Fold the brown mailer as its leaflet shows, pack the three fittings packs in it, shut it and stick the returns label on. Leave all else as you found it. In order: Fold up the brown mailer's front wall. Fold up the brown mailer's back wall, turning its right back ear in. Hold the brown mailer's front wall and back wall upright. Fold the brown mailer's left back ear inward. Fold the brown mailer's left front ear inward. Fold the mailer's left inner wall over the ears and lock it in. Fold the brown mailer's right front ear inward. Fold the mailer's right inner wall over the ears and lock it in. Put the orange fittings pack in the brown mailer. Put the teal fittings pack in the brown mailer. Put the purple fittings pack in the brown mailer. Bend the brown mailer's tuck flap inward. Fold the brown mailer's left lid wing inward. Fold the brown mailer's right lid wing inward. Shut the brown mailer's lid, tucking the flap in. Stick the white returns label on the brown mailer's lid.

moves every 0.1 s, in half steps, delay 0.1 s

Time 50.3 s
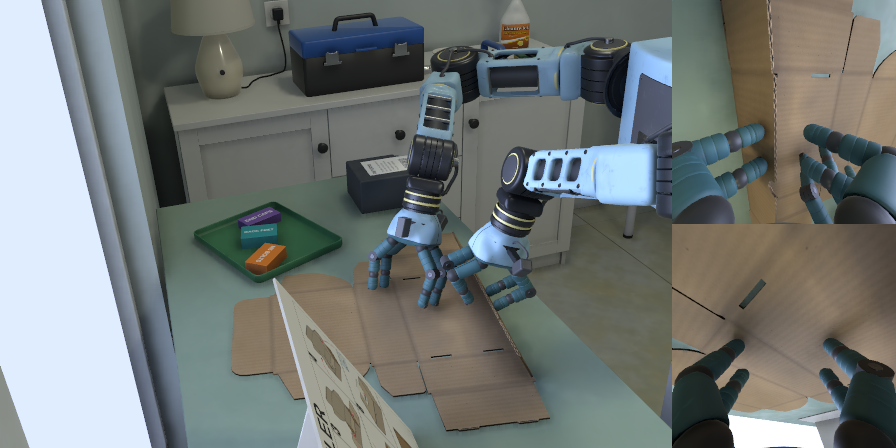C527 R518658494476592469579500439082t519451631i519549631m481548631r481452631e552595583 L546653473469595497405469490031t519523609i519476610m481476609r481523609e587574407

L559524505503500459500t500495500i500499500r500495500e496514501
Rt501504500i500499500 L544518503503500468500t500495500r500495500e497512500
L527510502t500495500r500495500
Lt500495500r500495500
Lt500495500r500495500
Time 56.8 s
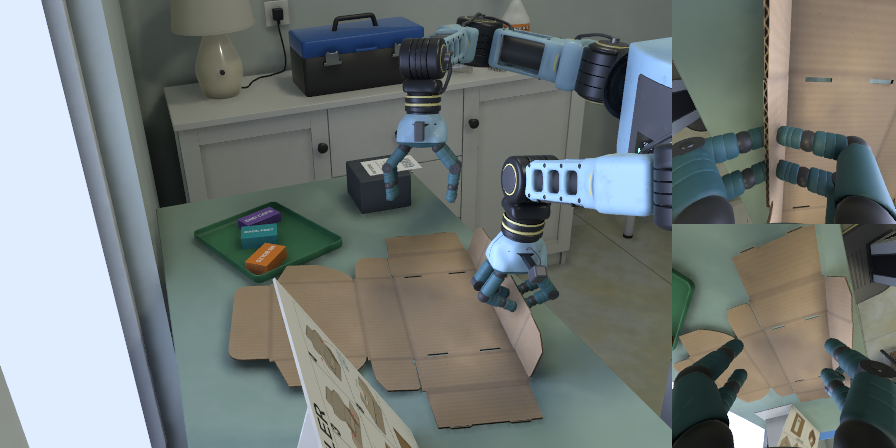C527 R528627521495597476597499476084t519450631i519550631m481550631r481450631e565584601 L556657474489599499401489490000t519500605i519486606m481485606r481499605e586576407

hold
R501498499
R497498497499502501500t500506500i500494500m500493500r500507500 L504502499t500495498i500511492m500513490r500490492
R478496493491512505500t500501500i500497500m500497500r500503500 L507480496502496496500t500496499i500509493m500511492r500492494
R452494490484524509500t500506501i500490501m500490501r500510501 L509454492502492493500t500497499i500507494m500510493r500493495
R420490484477538516500t500505500i500495500m500495500r500506500 L509420486502486490500t500498499i500506495m500508494r500494495
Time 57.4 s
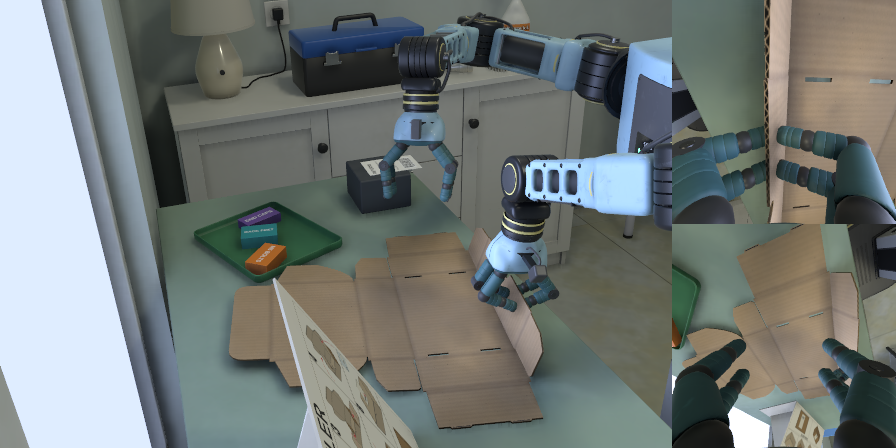C527 R526626520493596474597500474078t519453631i519547631m481546631r481453631e565584602 L556657474489599499401489490000t519500606i519486606m481486606r481499606e586576407

R397486480469550520500t500504500i500495500m500495500 L512400483502484490500t500498499i500505496m500507495r500495496
R383484477467556523500t500504500i500496500m500496500r500504500 L515394478502482490500
R381484477464558523500t500504500i500496500r500503500e486500485 L521398473503482489500i500504497m500506496r500495497
R390490479461556514500i500494500m500494500r500506500 L524410467502484490500t500498499r500496497
R404498482460550501500t500509499i500486498m500486498r500515498 L523424466502486490500
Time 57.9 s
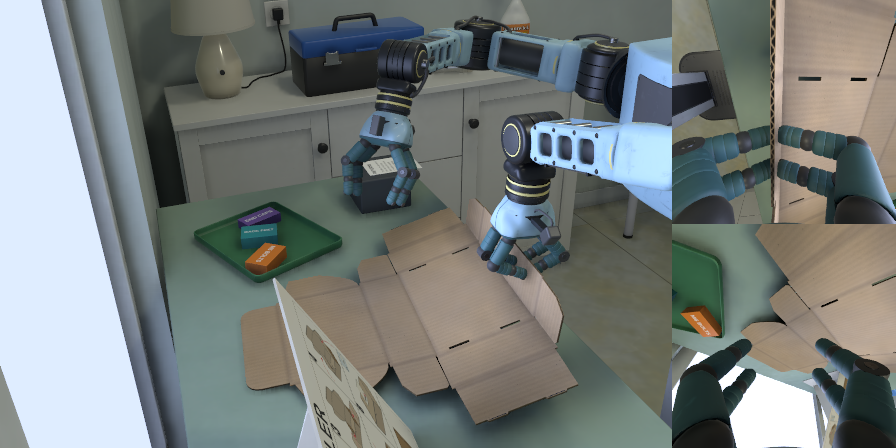C527 R506624516472588462583503445065t519459631i519540631m481540631r481460631e564585600 L558639471495600499402495480000t519501606i519486606m481486607r481500606e591569403

R421514486453544481500t500502500i500496500m500496500r500504500 L517448474
R435528492445538461500t500499500i500503500m500503500r500497500 L511472485i500504497
R452546495435532438500t500497500
R465558500428526422500 Li500503498
R476570500423522413500 Lm500505496
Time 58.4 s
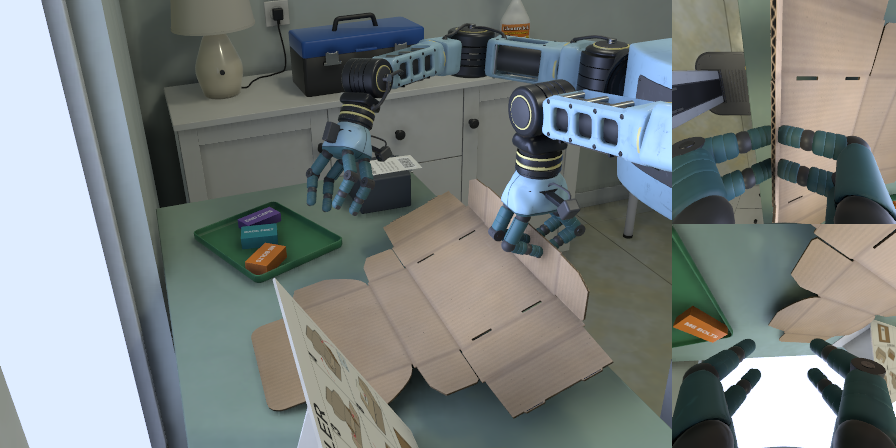C527 R489628513475576441557462427059t519462631i519537631m481536631r481464631e560591596 L561629466500600500404500474000t519501607i519486606m481486607r481500606e596566398

R483578496424518412500
R486584491432514424500r500499500
R489586485446510438500
R494584481461506455500
R497578479473504468500
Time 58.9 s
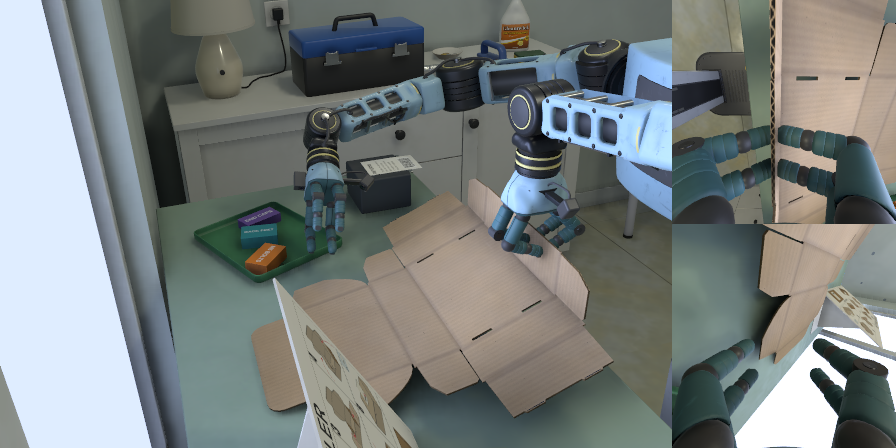C527 R486642511502551414517415450060t519462631i519538631m481537631r481462631e556603588 L561629466500600500404500474000t519501607i519486606m481485607r481500606e596566399

R498554483484502480500
hold
R502510496
hold
hold
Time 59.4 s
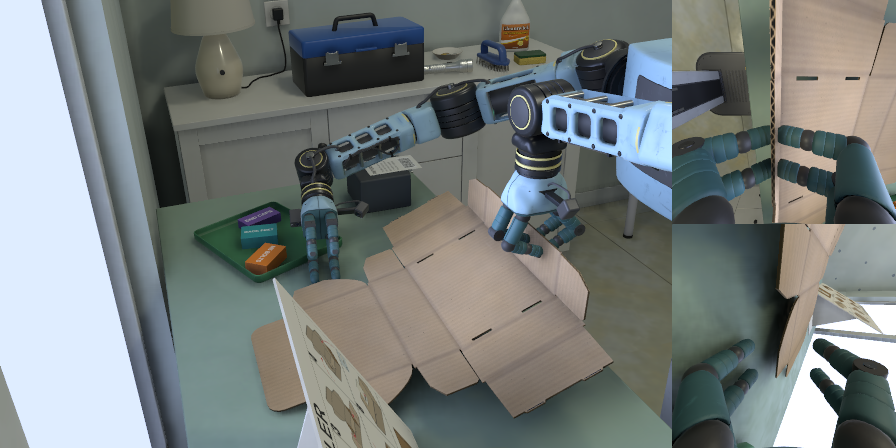C527 R485652509507539408503408461060t519462631i519538631m481537631r481462631e553611578 L561629466500600500404500474000t519501607i519486606m481485607r481500606e596565399

hold
hold
Lm500505497r500496496
L504498499
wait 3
R508498479500498500500
R510498458
R514498435500494500500 L503500497
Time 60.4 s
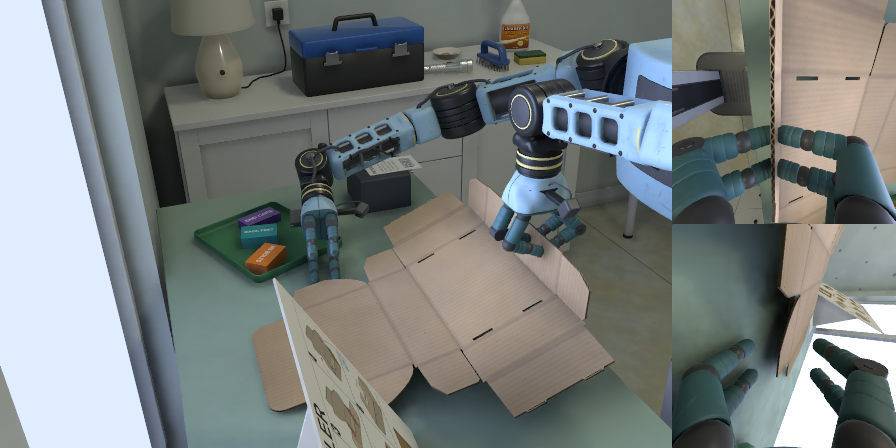C527 R485653507508539408503408461060t519462631i519538631m481537631r481462631e553611577 L561629466500600500404500474000t519501607i519486606m481485607r481500606e596565398

R516498423500494500500
R518498416500494500500
R518498413500494500500 L501504499
R517498419501494501500 L503524500498500507500
R514498430501494501500 L506550500498500513500
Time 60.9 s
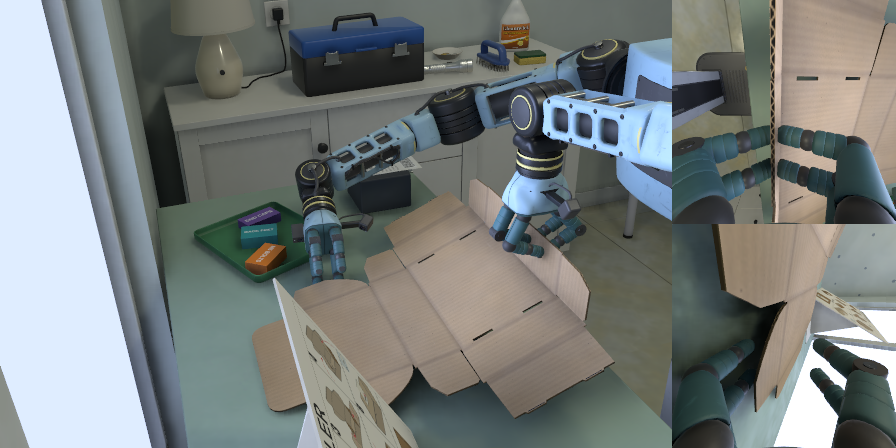C527 R488653492512539409504408461060t519462631i519538631m481537631r481462631e551612569 L561629466500600500404500474000t519501607i519486606m481485607r481500606e596566398

R510498452 L507576502496500520500e491512502
L508592500495500524500i500503498r500495496
L510598502493500525500i500504498
R504498499 L508596503495500524500
L507586502496500517500
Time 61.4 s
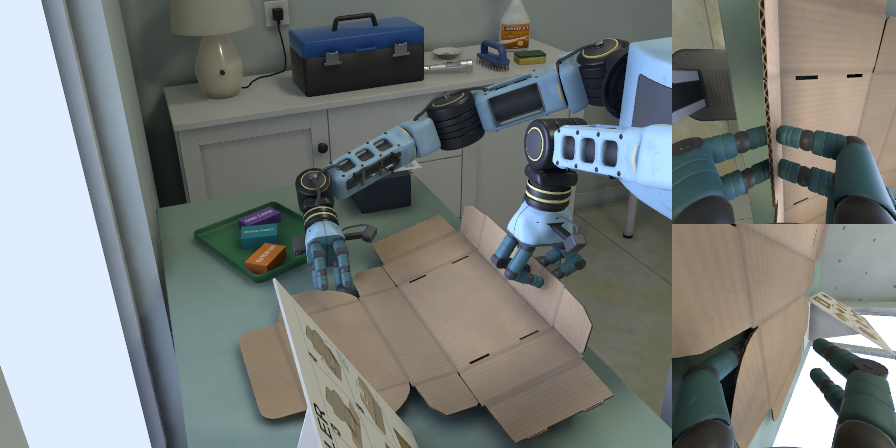C527 R490653484514539409506408461060t519462631i519538631m481537631r481462631e550612566 L562646466486599496405485473000t519500606i519485606m481486607r481500606e593569400

L506574500498500510500
L504548499
L503526500
hold
hold
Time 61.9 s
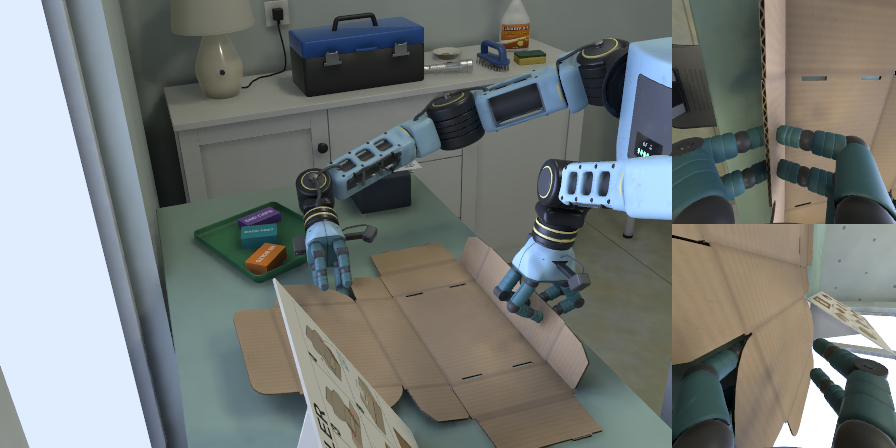C527 R490653484514539409506408461060t519462631i519538631m481537631r481462631e550612566 L562657466480598495406479474000t519500606i519485606m481485607r481500606e591573401

hold
hold
Li500503498m500504497r500497497
Lt500499500i500501499m500501499r500499499
Lt500501500i500499500m500499500r500501500
Lt500504500i500497500m500497500r500503500
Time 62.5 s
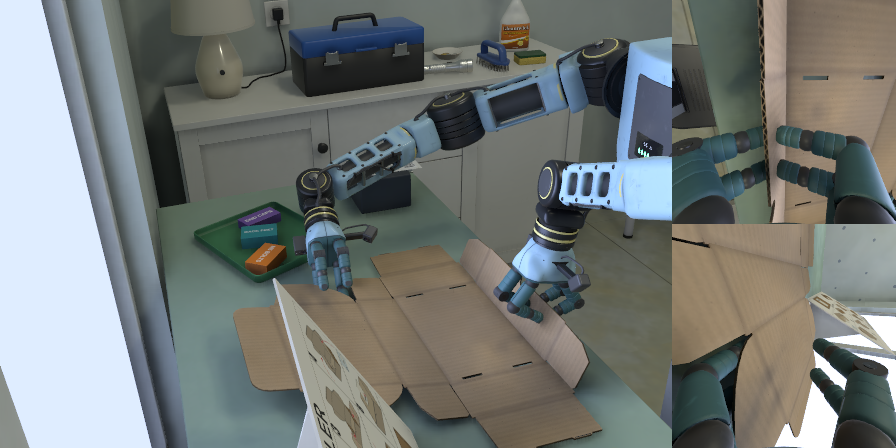C527 R490653484514539409506408461060t519462631i519538631m481537631r481462631e550612566 L562657466480598495406479474000t519500606i519484606m481485607r481500606e591573401

Rt500501500 Lt500506500i500495500m500495500r500505500
Lt500523501i500484509m500485507r500524502
Lt500526510i500473524m500474522r500533512
Lt500531521i500464523m500466523r500540525
Lt500533521i500469514m500469515r500530520
